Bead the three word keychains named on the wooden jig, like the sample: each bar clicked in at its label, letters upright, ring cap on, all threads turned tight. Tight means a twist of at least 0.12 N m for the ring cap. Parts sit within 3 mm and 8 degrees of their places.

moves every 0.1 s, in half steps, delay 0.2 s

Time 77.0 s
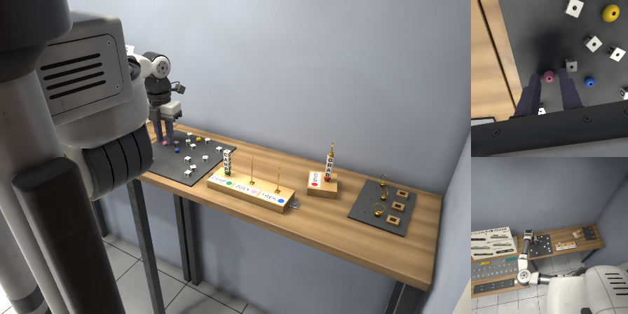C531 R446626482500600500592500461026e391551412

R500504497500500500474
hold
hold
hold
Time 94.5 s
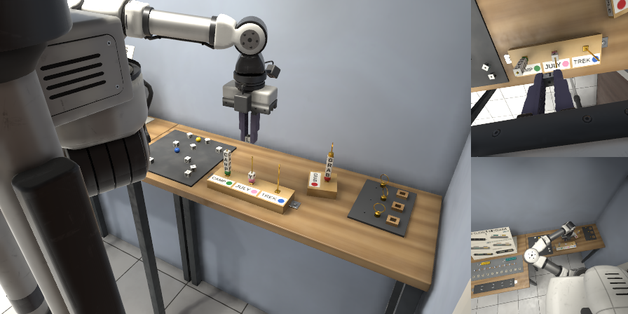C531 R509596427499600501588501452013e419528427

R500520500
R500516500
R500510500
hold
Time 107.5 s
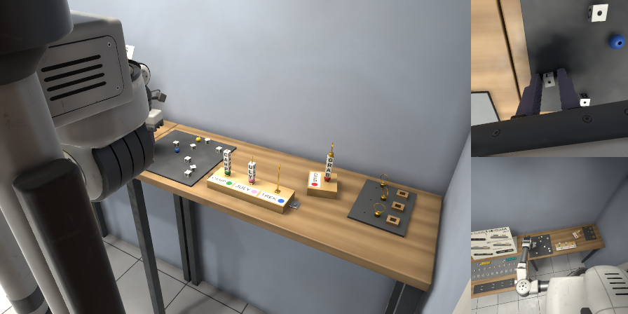C531 R434627472500600500594500466023e381551400

hold
hold
hold
R502468499
R507438496500502500500
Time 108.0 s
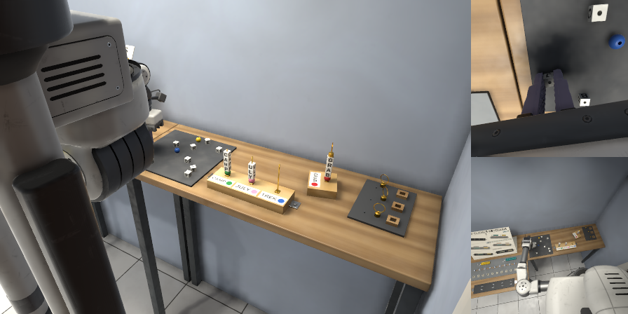C531 R434627472500600500594500466013e381551400

R531426481500504500500
R558436463500506500500
R577452452500506500500
R588464449500506500500
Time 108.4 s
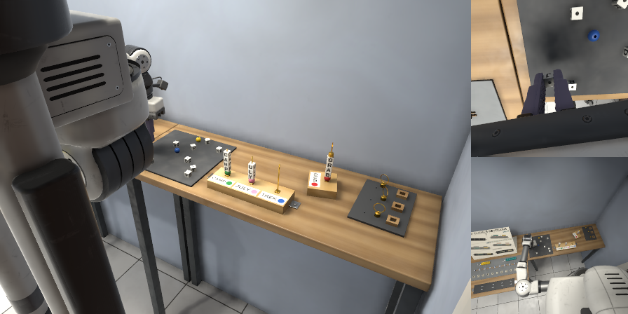C531 R438616469500600500593500464013e381546399

R591470446499506498500
R591472446499506498500
R589472444499506498500
R591472446
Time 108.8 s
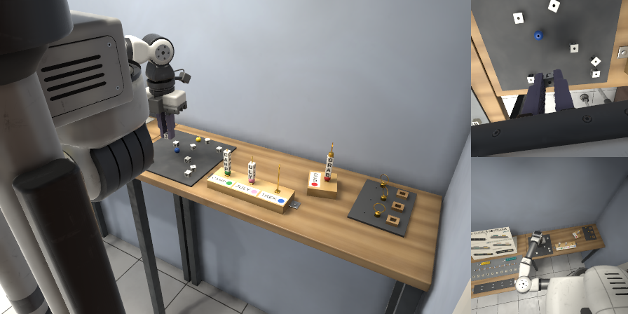C531 R456608458500600501592500460013e384540402

R591472446500506500500
R591472446498506501500
R591472446500506500500
R591472446499506498500
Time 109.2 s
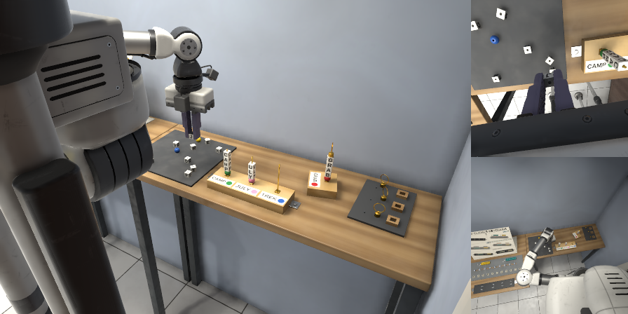C531 R475602447500600501590501456013e391535409

R589472447499506498500
R588472446499506498500
R591478446500506500500
R586488447500506500500e579478540
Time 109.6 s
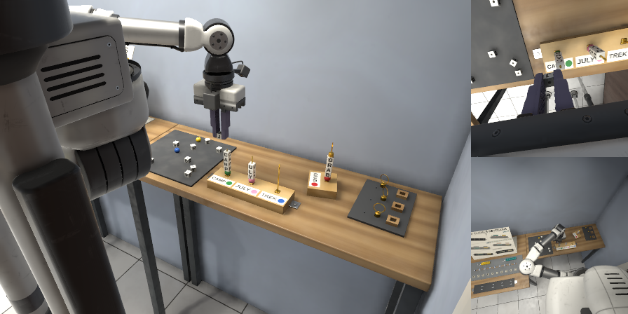C531 R493596436500600500588500453013e403531418

R564520461
R536546477499504498500
R513548491
R504532499
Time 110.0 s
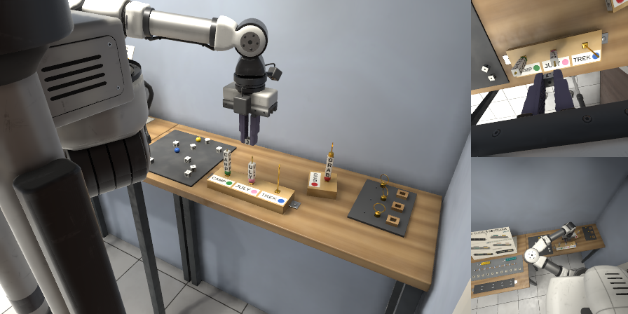C531 R509597426499600500587501450013e418527426

R500522500
R500518500
hold
hold
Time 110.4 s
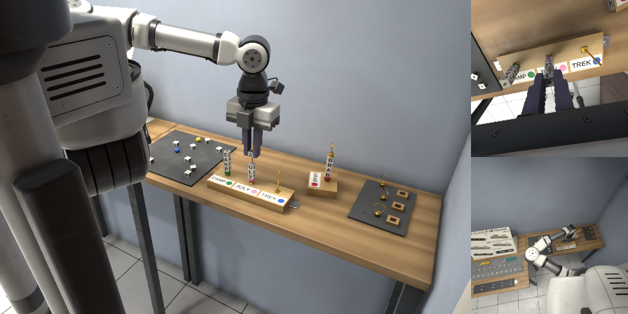C531 R510604426500600500586500449013e420531429

hold
R500510500
R500520500
R500520500
R500514500500500500513
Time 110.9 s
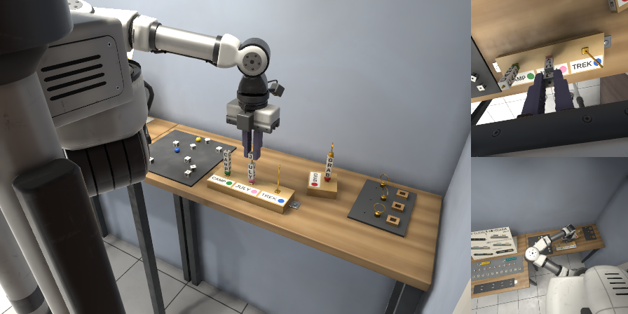C531 R510605426500600500586500449013e420532429

hold
hold
hold
hold
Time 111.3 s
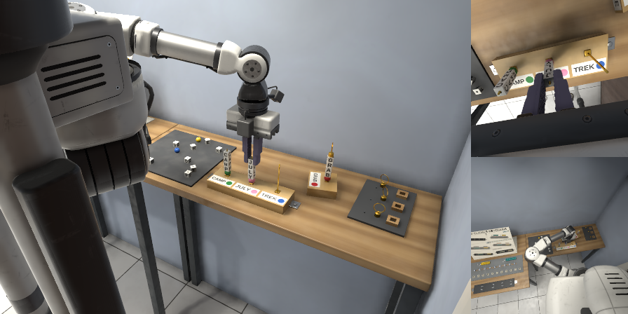C531 R510608426500600500586500449013e421533430

R500500500
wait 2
R498472501
R492444507
R471438525
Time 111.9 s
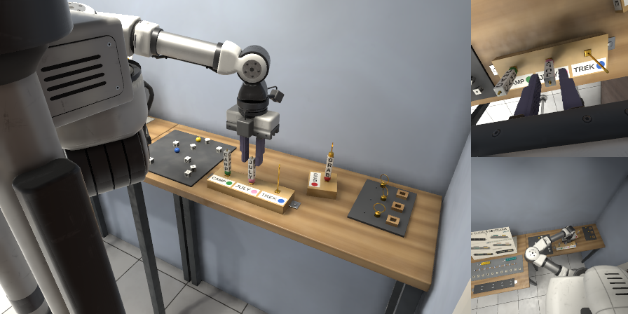C531 R510608426500600500586500449026e421533430

R448454544
R432486559
R426512564
R424526565
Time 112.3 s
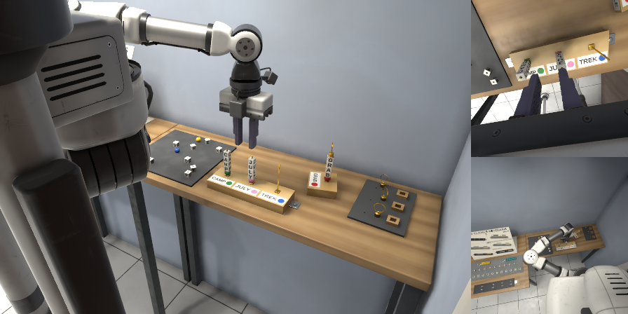C531 R504598431500600500586500449026e414529425

R426528564
R426528564
R426530564
R424530565
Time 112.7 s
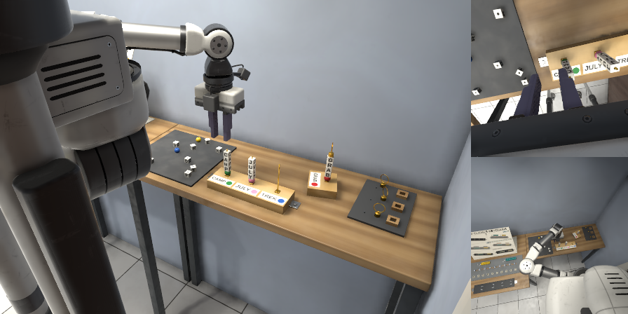C531 R489601444500600500586500449026e402534419

R423530564
R426528564
R427530562
R430540560
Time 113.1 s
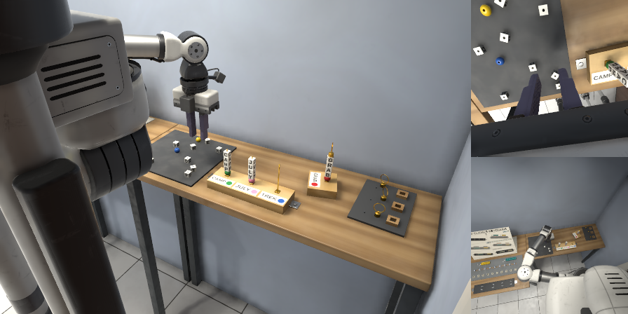C531 R473607457500600500586500449026e394539413

R438550553
R459554535
R482550516
R495532504
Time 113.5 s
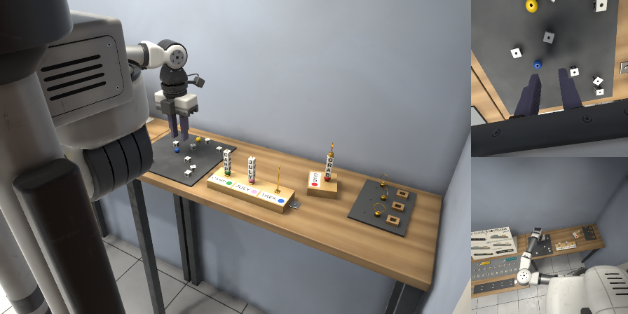C531 R459615470500600499586500449026e391545411

hold
hold
R500500500
R500502500
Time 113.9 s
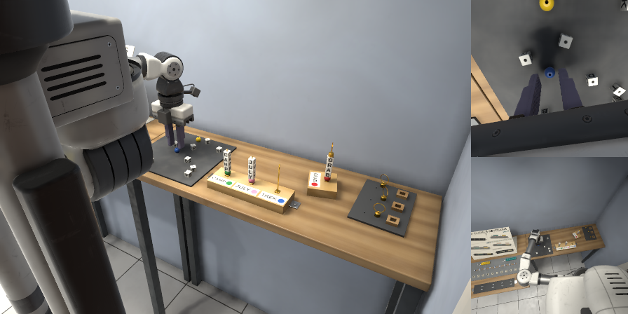C531 R456622472500600500586500449026e391548411

R500510500
R503518500
R503522500
R502522499
R500514500
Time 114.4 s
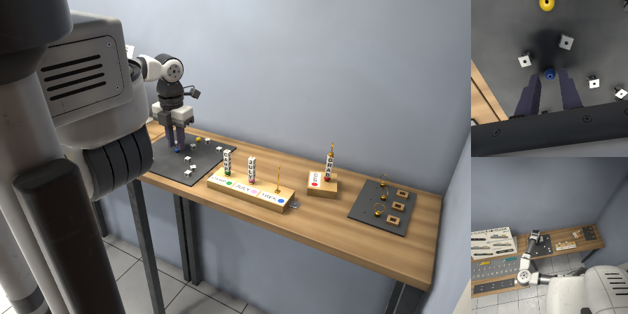C531 R456624472500600500586500449026e391549412

hold
hold
R500500500500500500474
hold
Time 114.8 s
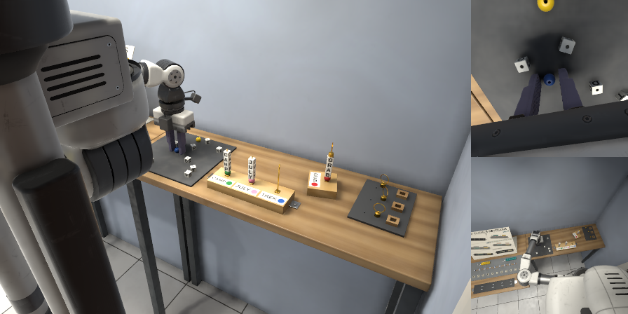C531 R456627472500600500586500449026e391551412

hold
hold
hold
hold
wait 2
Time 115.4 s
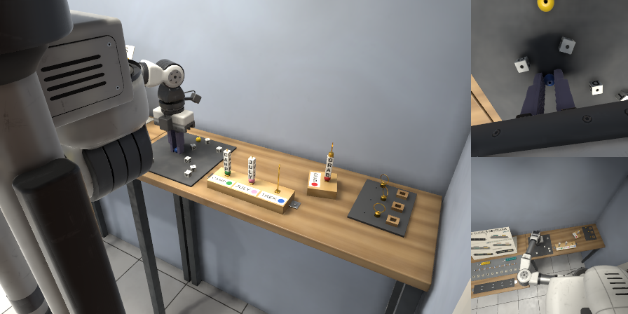C531 R456627472500600500586500449014e391551412

R502468499
R508438493
R527426477
R551436459
R571452444
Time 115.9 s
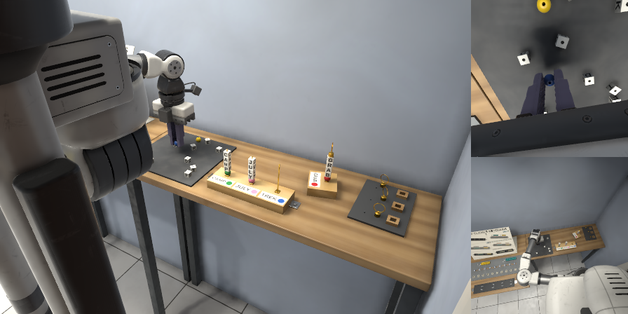C531 R457619471500600500586500449014e391547412

R579464438
R582472435
R582472435
R582472433
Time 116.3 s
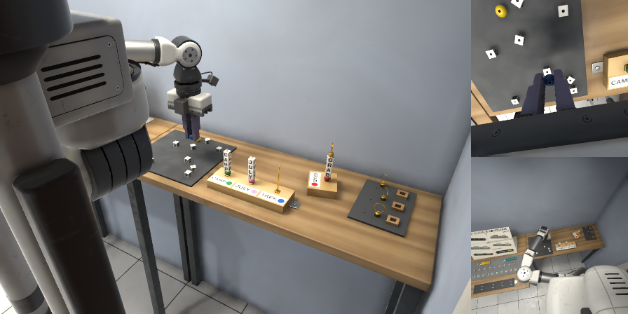C531 R472610459500600500586501449014e394541413

R580470434
R582472435
R582472435
R582472435
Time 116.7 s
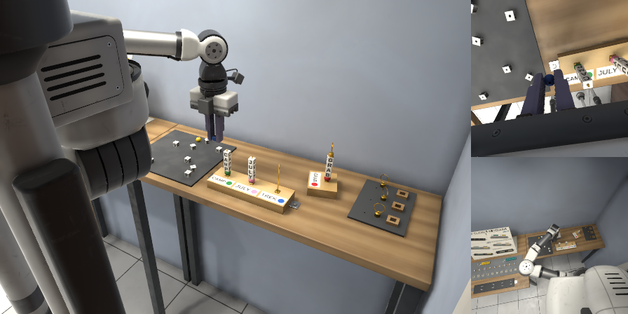C531 R489604445500600500586500449014e402536419

R580470437
R582472435
R582472435500500500500
R582478435e583472526
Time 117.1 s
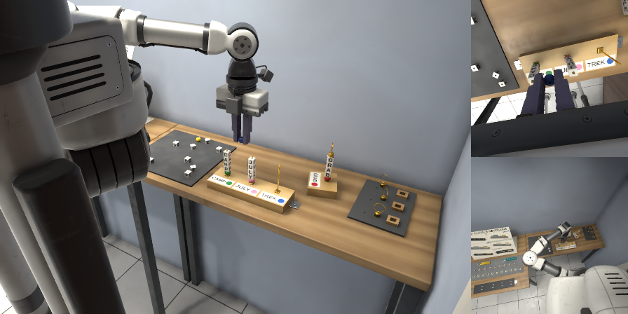C531 R506598432500600500586500449014e414531426

R577490439
R556520455
R533548474
R512548490
